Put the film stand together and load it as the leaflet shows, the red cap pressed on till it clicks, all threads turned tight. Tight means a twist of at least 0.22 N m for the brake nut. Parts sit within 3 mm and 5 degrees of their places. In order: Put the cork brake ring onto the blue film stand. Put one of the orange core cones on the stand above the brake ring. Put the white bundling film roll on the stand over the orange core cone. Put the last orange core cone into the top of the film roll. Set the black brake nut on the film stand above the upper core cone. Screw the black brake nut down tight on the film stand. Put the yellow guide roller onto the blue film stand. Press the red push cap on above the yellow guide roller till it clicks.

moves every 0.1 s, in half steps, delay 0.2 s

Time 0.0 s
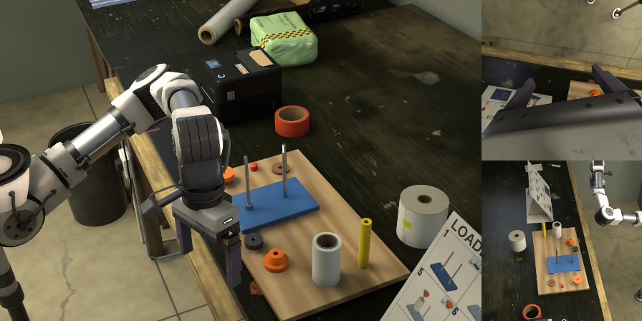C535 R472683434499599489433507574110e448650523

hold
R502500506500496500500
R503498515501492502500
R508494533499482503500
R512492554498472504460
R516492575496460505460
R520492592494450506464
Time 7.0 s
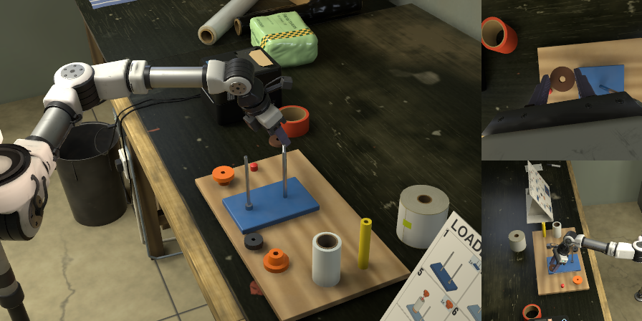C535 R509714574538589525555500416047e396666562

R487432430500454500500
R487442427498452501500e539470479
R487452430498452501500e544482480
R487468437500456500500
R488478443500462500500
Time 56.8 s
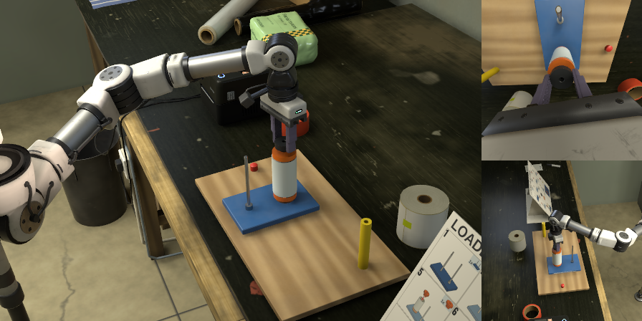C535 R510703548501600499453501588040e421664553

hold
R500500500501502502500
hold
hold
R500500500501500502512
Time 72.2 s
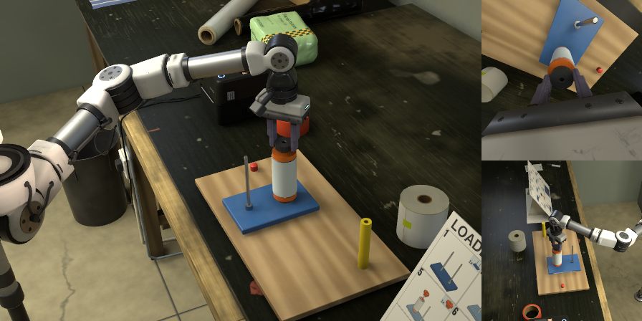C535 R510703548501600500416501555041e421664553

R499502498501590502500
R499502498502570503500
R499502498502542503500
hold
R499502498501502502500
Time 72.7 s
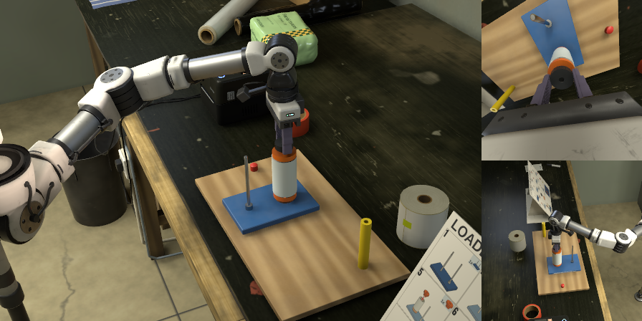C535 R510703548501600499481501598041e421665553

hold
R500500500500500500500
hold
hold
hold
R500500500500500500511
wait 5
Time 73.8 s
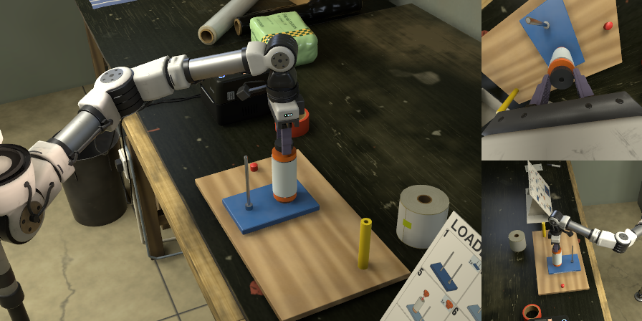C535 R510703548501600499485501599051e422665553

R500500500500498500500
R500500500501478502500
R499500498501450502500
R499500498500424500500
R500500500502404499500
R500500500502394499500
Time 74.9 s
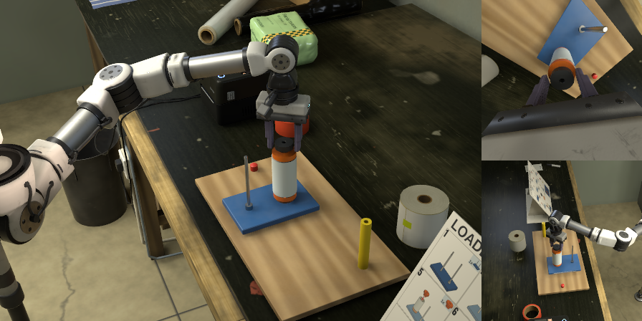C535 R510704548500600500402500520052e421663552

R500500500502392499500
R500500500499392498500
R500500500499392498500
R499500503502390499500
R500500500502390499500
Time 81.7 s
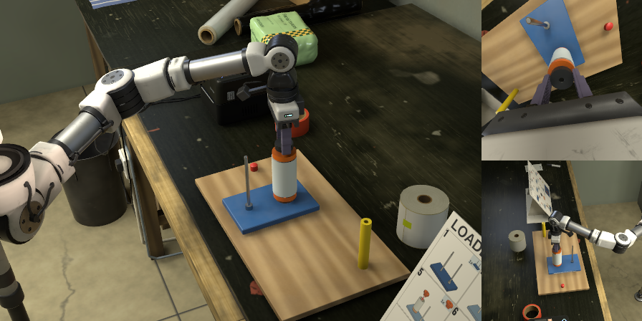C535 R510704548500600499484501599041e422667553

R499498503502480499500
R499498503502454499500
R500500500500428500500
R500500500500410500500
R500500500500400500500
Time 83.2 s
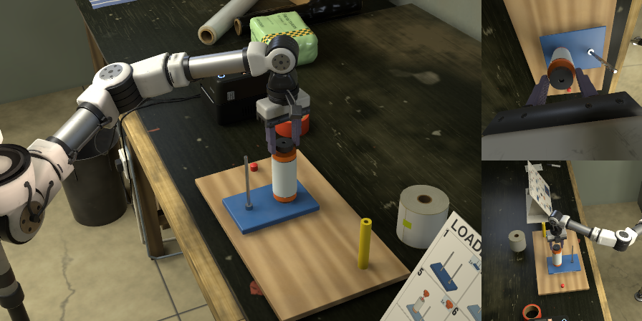C535 R510704548500600500411500454052e421662552

R500500500499398498500
R499500503502398499500
R498500501502398499500
R500500500500398500500
R500500500500396500500
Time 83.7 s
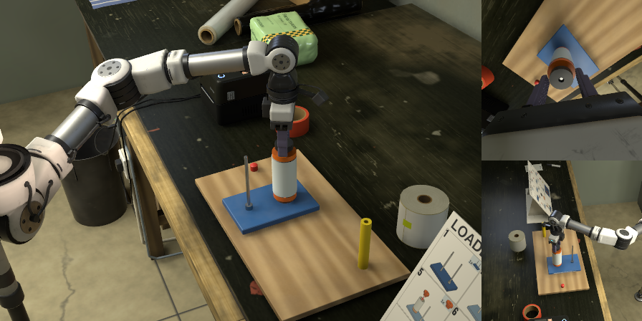C535 R510704548500600500495500400052e421660552

R500500500502398499500
R500498500501398497500
R500500500501398497500
R500500500500398500500
R500500500500412500500
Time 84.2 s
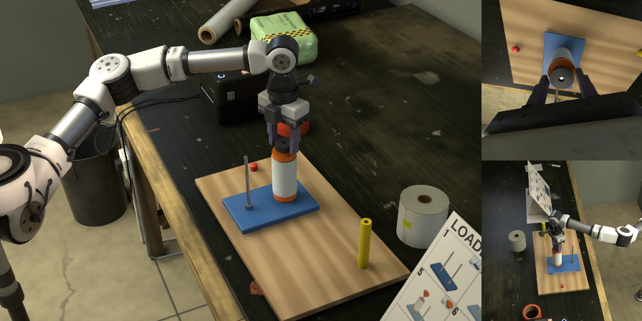C535 R510704548500600500578500437052e420657551

R500500500500430500500
R500500500500456500500
hold
hold
R500500500500500500460
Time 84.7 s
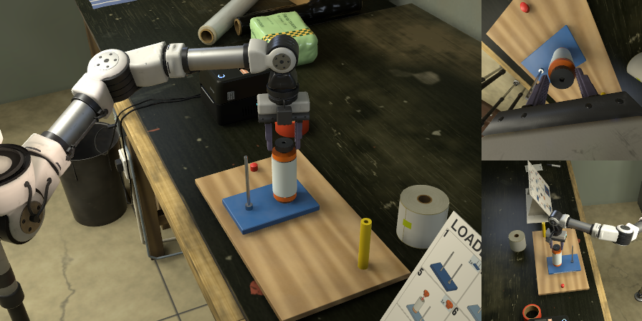C535 R510704548499600500600501504052e420654550

R500500500500500500460
R500500500500500500460
hold
R500500500500500500460
R500500500500500500490
R500500500500502500490
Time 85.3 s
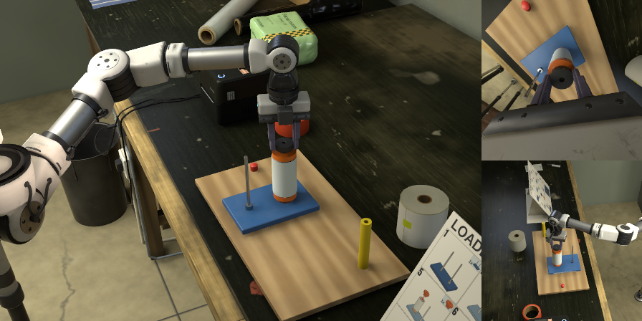C535 R510704548500600500600500505041e420654550

R500500500500520500490
R500500500500544500500
R500500500500570500500
R500500500500588500500
R500500500498598501500
R500500500499600503500
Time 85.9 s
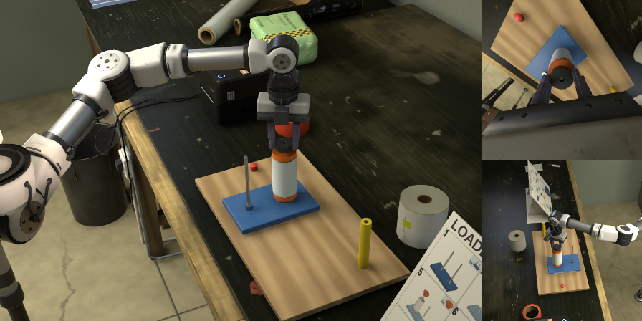C535 R510704548500600500597500475041e420655551

R500500500501600502500
R500500500501600502500
R500500500501600502500
R500500500501598502500
R500500500501598502500
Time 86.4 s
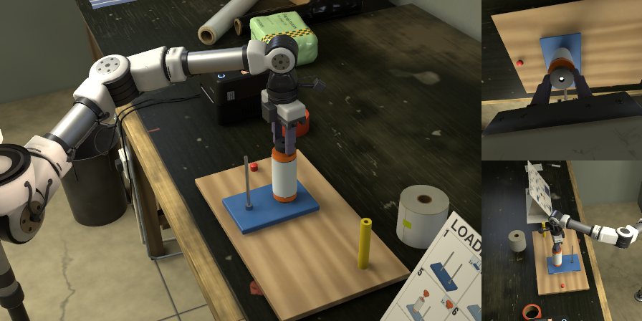C535 R510704548500600500540500408041e420658552

R500500500501600502500e504516502
R499500498501600502500
R499500498501600502500
R499500498501600502500
R499500498501600502500
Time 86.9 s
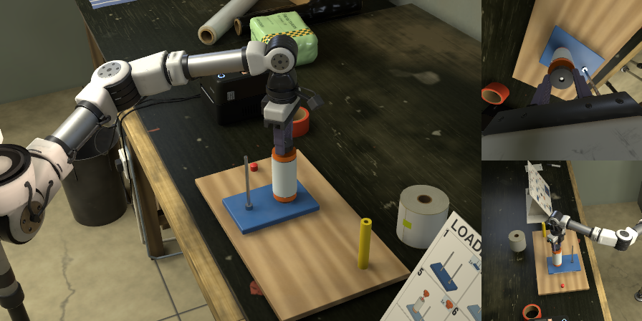C535 R510704548501600500452500412041e421662552

R499500498501600502500
R499500498501598502500
R499500498501586502500
R499500498499572503500
R499500498499552503500
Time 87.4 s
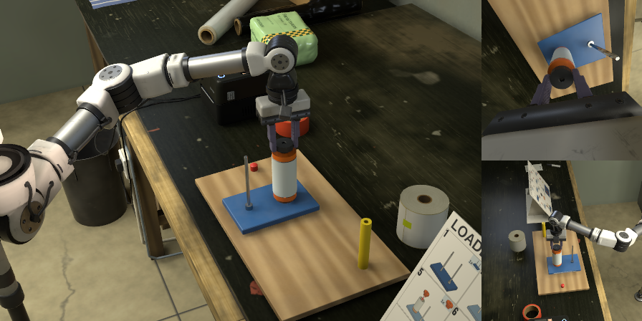C535 R510704548501600500403501476041e421663553

R499500498499538503500
R499500498500530500500
R499500498500528500500
R500500500500528500500
R500500500500528500500
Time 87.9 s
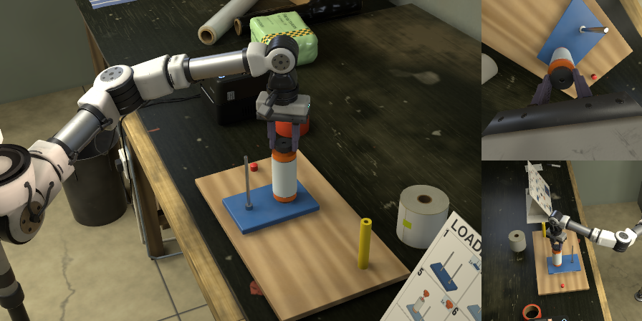C535 R510704548500600500404500530040e421664553

R500500500500520500500
hold
hold
hold
hold
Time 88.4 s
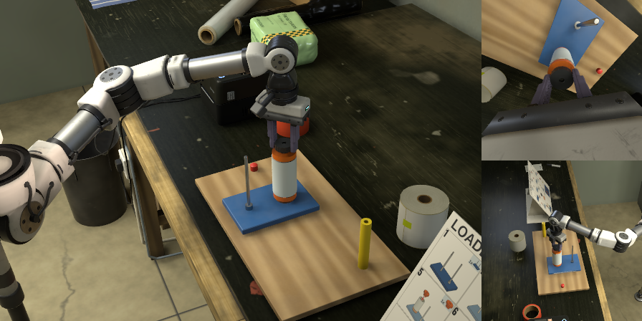C535 R510704548501600500411501545040e421665553

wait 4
R500500500500514500500
R500500500500526500500
R500500500500532500500
R500500500500532500500
R500500500501522502500
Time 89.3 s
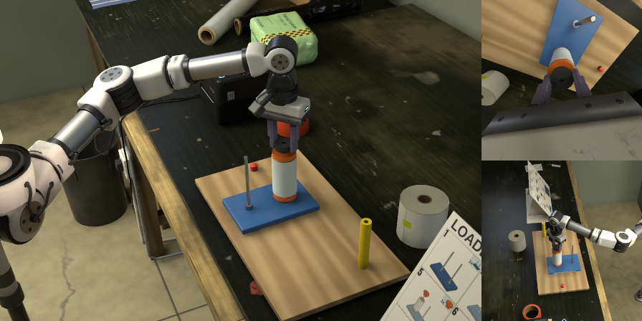C535 R510704548501600500415501552040e421665553

hold
hold
R500500500500506500500
hold
hold
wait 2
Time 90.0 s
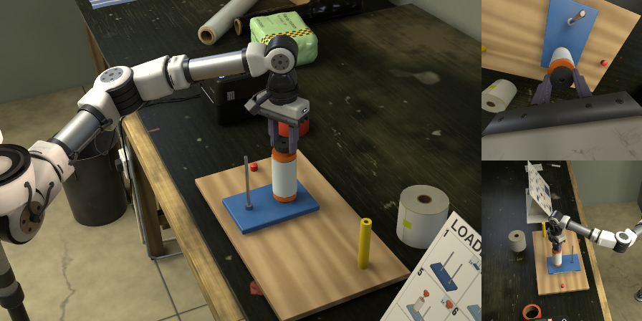C535 R510704548501600500422500563040e421665553

hold
R500500500500504500512
hold
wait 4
R500496500
R501486497
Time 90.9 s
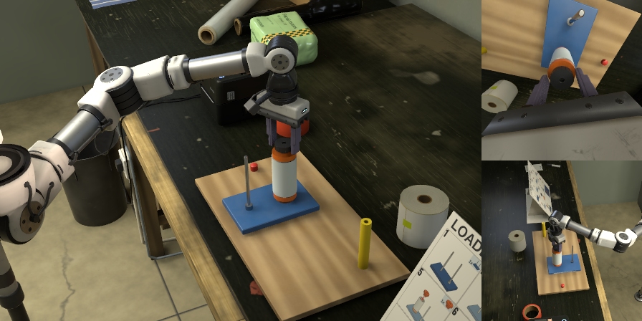C535 R510704548501600500423501564052e421665553

R504472492498494501500e505470489
R509460484497482502500e512460482
R516458473495470503482
R524466460493458504500
R530478451492450506500
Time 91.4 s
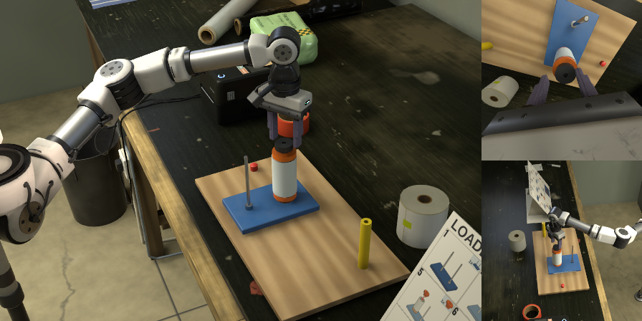C535 R511697546500600498418501557052e423660551

R533486445491444504500
R535494444489442502500
R535500444488440501500
R537504444487440499500
R538506441486440497500
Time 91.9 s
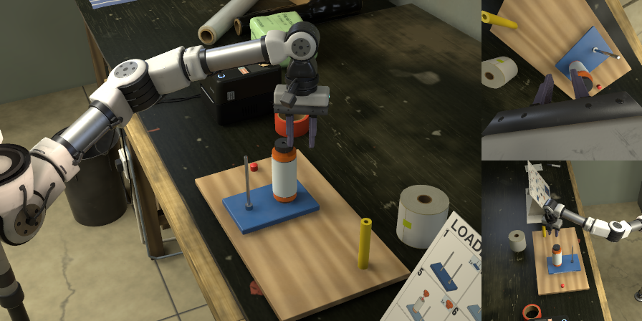C535 R519693532499599489401500512034e432657544

R537510444488440496500
R537512444488442496500
R538514446488442493500
R541516446490440492500
R540516447490440492500
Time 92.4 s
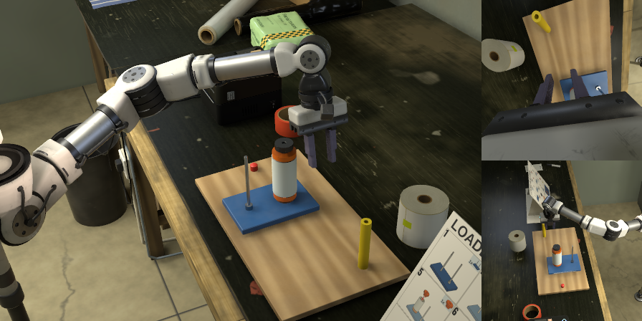C535 R529695517509597479409500459034e436659541

R540518447489440491500
R540520447491440489500
R540520447492442488500
R536520452495446489500
R533522459495450489500
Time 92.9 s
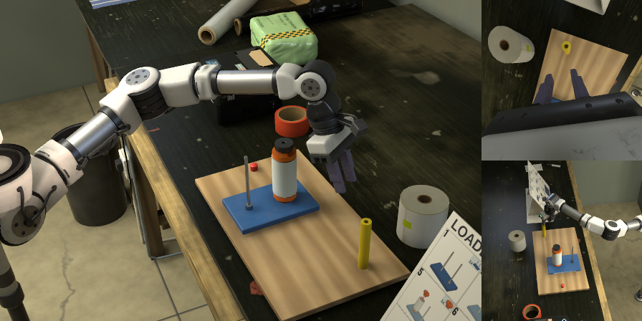C535 R539699504526595481440500420034e438660540

R527522465496458491500e511484483
R521518474497468492500e511486483
R514514481498476494500
R509514489501486497500
R504510495502492499500
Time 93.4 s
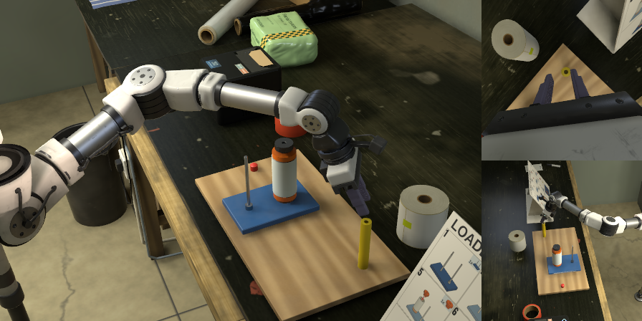C535 R547706493540591492480500402034e441657535

hold
hold
hold
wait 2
R501508497
R502520496
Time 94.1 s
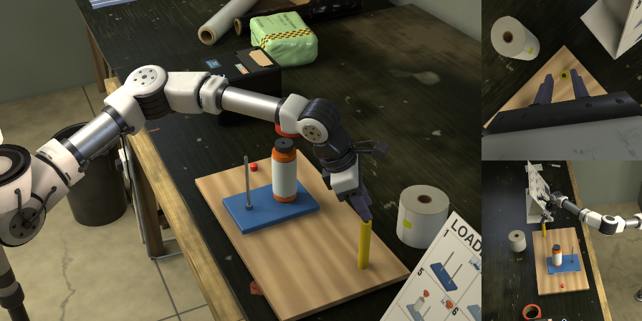C535 R548707492542591494486500401034e442657534

R501538497
R499554498
R500562500
R500560500
R499544498
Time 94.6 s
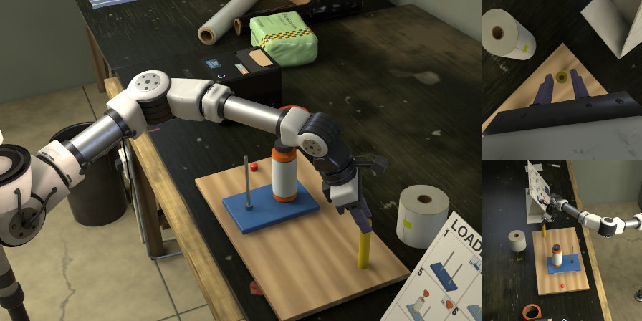C535 R548715492541591494486500401034e443660535

R499526498500500500466
R500512500
hold
R501502502
hold
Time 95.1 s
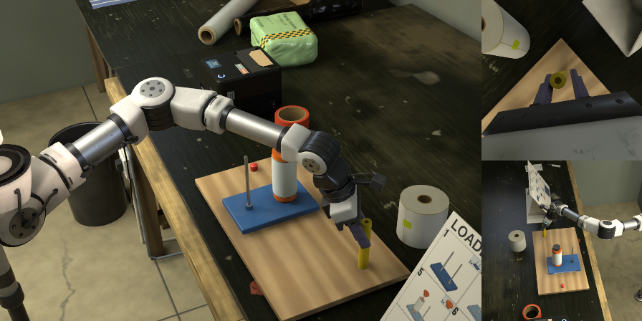C535 R548725492541591494486500401034e443664535

hold
R500500500
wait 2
R500490500
R500478500
R500460500
R498450501
